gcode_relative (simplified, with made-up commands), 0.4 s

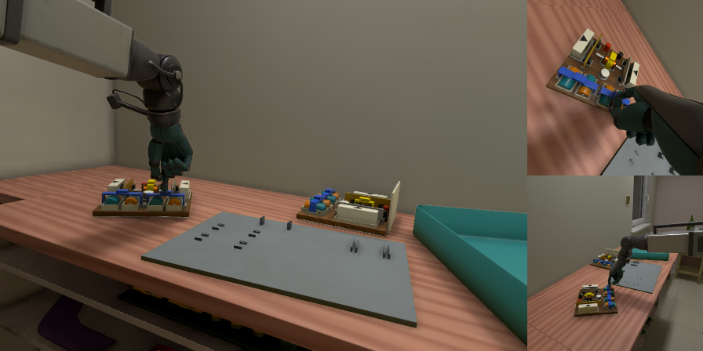R 662 -207 82, -33 -2 -95, 95 -1 -33, 0, tips 33 78 94, 28 109 116, 5 29 74, -8 26 69, -19 29 64. Base. Camera -6 -466 244, 98 7 -18, 8 -99 6

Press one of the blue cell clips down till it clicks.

G91 G1 X0.6 Y-0.3 Z-6.2
